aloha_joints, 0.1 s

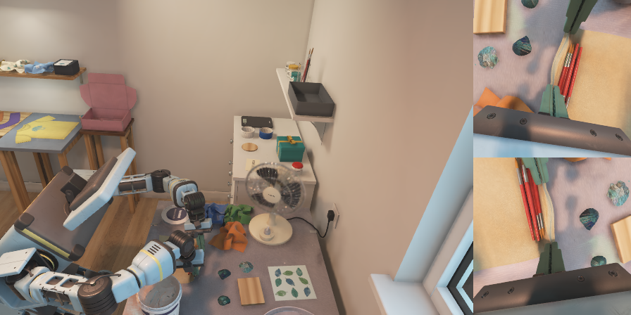R joints 150 25 -102 81 -76 72 -36, 658 -90 49, 21 21 -95, 98 0 21, 2. L joints 133 21 -76 77 -89 80 -37, 668 37 48, 20 -37 -91, -98 1 -21, 2. Torso joints 163. Base. Camera 786 -988 1129, 0 86 -52, 100 3 6
[2.325, 0.366, -1.332, 1.338, -1.551, 1.388, -0.645, 0.02, 2.626, 0.437, -1.772, 1.418, -1.318, 1.265, -0.633, 0.02, 0.163, 0.000, 0.000, 0.000]

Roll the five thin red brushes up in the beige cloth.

[2.328, 0.398, -1.328, 1.414, -1.581, 1.359, -0.612, 0.03, 2.655, 0.456, -1.782, 1.488, -1.364, 1.245, -0.583, 0.03, 0.163, 0.000, 0.000, 0.000]
